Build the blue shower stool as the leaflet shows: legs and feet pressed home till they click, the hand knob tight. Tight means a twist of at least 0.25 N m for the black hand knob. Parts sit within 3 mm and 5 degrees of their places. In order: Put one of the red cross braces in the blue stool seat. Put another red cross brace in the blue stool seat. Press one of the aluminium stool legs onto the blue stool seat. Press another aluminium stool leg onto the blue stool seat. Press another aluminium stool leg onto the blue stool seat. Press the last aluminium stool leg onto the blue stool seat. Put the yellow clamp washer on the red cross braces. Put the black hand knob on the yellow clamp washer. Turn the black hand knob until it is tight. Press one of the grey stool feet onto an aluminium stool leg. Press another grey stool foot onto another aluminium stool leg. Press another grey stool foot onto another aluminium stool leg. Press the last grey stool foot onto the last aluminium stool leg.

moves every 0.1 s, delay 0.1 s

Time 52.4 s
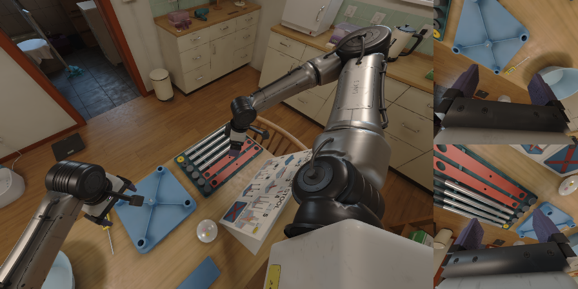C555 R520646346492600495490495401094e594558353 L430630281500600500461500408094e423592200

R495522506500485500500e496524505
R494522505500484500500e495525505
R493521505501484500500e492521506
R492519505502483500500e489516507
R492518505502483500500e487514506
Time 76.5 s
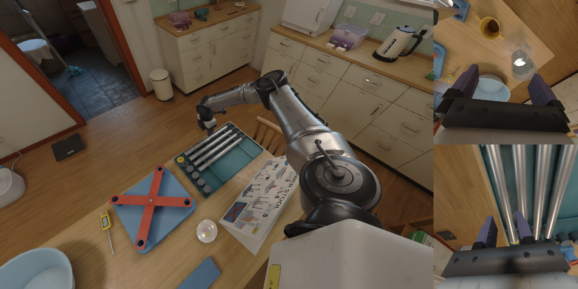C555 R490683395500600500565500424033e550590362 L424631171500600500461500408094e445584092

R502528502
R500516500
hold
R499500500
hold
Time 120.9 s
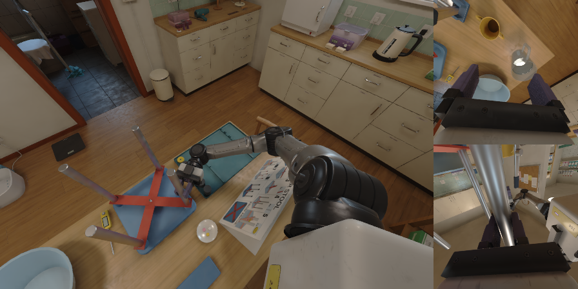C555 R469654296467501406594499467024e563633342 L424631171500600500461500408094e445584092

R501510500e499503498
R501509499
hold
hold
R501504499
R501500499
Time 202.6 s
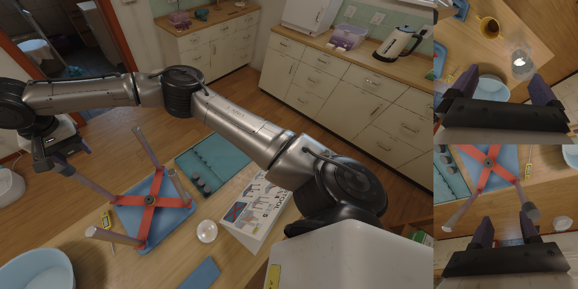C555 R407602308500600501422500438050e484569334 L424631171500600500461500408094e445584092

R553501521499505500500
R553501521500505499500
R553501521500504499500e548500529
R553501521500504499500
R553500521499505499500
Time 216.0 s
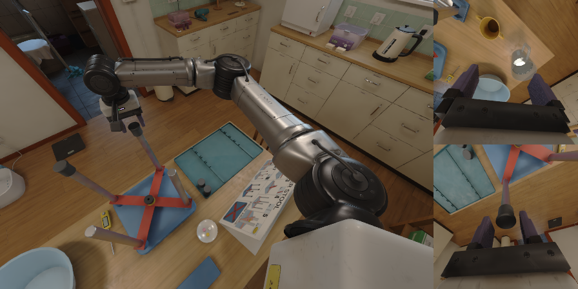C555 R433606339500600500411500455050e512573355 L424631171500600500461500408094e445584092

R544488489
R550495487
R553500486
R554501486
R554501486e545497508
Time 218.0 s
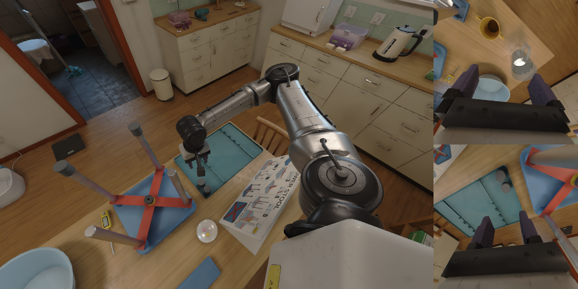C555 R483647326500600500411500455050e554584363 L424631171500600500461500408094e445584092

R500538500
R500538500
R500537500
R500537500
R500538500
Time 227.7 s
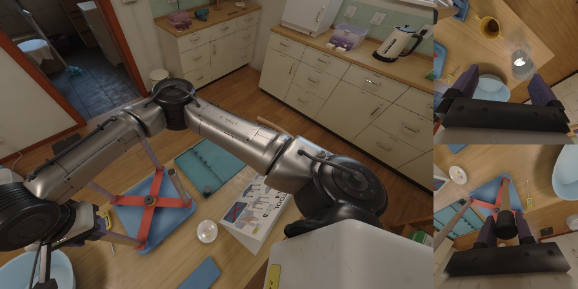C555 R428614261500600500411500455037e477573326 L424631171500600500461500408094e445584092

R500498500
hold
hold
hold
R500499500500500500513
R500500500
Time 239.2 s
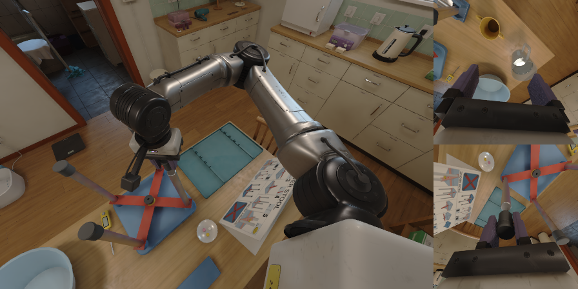C555 R470600299500600500400500506029e523567359 L424631171500600500461500408094e445583092

R500518499
R500514500
R500513500
R500513500
R500517500
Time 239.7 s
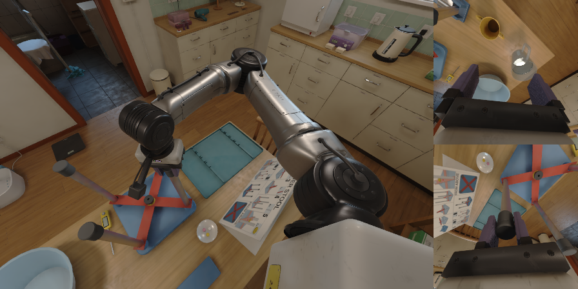C555 R470608298499600500400499506032e523571359 L424631171500600500461500408094e445583092

R500522500
R501525499
R501517500
R501512500
R501510499
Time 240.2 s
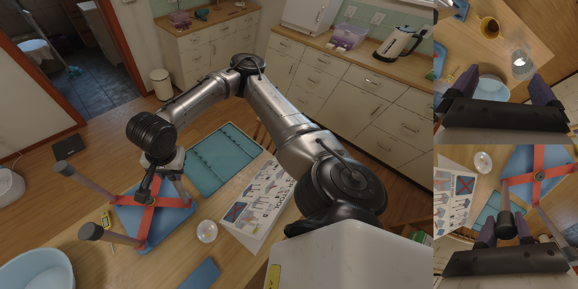C555 R470614298499600500400499506036e524575359 L424631171500600500461500408094e445583092

hold
hold
R501504500
R501499500
R501498500
hold
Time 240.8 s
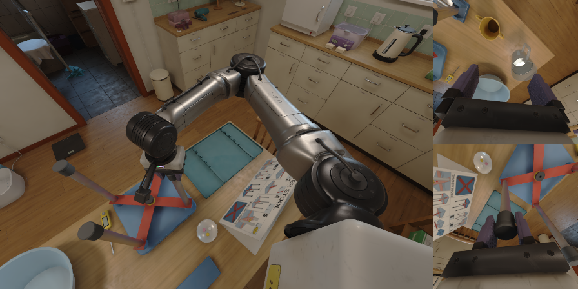C555 R470614298499600500400499506036e524575360 L424631171500600500461500408094e445583092

hold
hold
R500499500499500499514
R500500500
hold
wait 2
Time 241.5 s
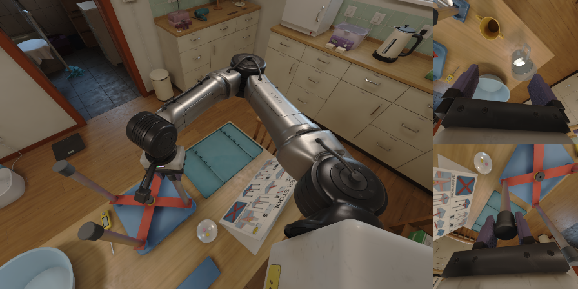C555 R470614298499600500400499506043e524575360 L424631171500600500461500408094e445583092

hold
hold
hold
R500486500
R502473501
R508468507e511480503
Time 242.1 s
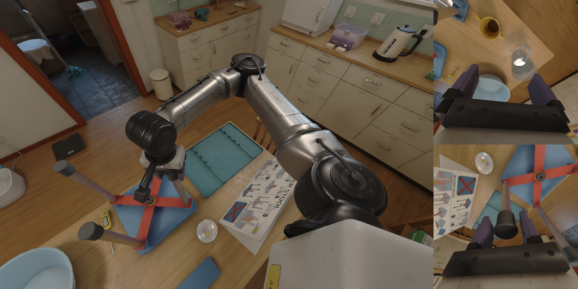C555 R470610298500600500400500506050e524572360 L424631171500600500461500408094e445583092

R516472515e523483506
R527481525
R534492532
R538498535
R538498535
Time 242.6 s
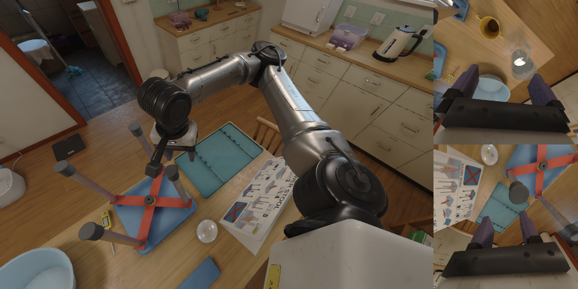C555 R480601308499600499400499506050e539569363 L424631171500600500461500408094e445583092

R537498534
R535498532
R528498526
R520499519
R510500510
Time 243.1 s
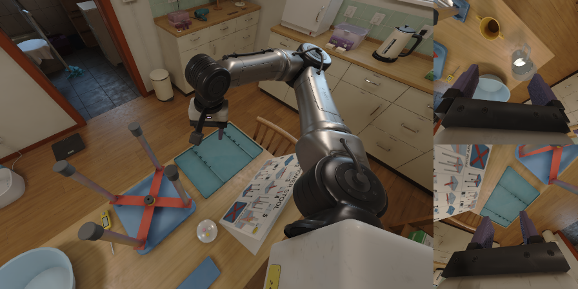C555 R498599324500600499400500506050e569570362 L424631171500600500461500408094e445583092

hold
hold
hold
R500500500
hold
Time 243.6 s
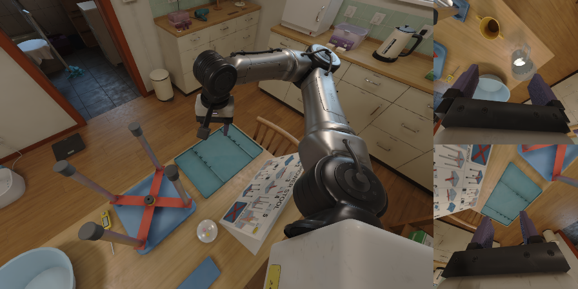C555 R501599327500600499400500506050e573571361 L424631171500600500461500408094e445583092

hold
hold
hold
hold
hold
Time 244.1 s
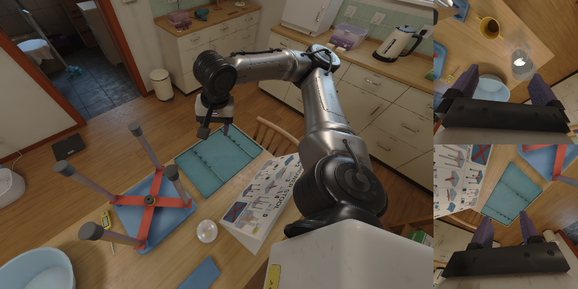C555 R501599327500600500400500506050e573571361 L424631171500600500461500408094e445583092

done
